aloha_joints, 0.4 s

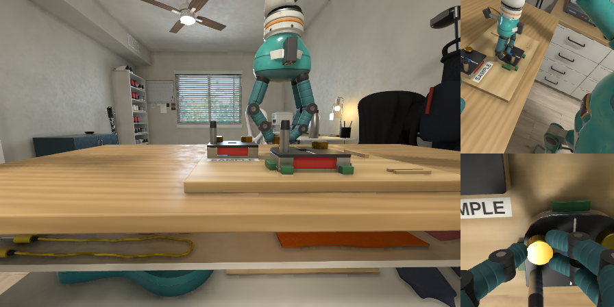R joints 132 44 -81 92 -75 90 -26, 501 -3 69, 0 0 -100, 22 -98 0, 16, tips 0 -17 146, 12 15 147, -12 17 146. L joints 33 83 67 120 -38 90 -79, 298 268 323, 29 -84 -46, -86 -44 27, 126, tips 0 75 145, 12 -74 147, -12 -74 147. Torso joints 328. Base. Camera 179 18 87, 97 19 -17, 19 -98 0
[0.575, 1.441, 1.174, 2.097, -0.659, 1.563, -1.380, 1.00, 0.000, 0.075, 0.145, 0.012, -0.074, 0.147, -0.012, -0.074, 0.147, 2.306, 0.767, -1.410, 1.609, -1.306, 1.568, -0.452, 0.13, 0.000, -0.017, 0.146, 0.012, 0.015, 0.147, -0.012, 0.017, 0.146, 0.328, 0.000, 0.000, 0.000]

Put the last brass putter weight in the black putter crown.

[0.576, 1.442, 1.175, 2.097, -0.659, 1.563, -1.380, 1.00, 0.000, 0.075, 0.145, 0.012, -0.074, 0.147, -0.012, -0.074, 0.147, 2.309, 0.765, -1.408, 1.601, -1.304, 1.573, -0.457, 0.01, 0.000, -0.009, 0.143, 0.012, 0.009, 0.144, -0.012, 0.010, 0.144, 0.328, 0.000, 0.000, 0.000]
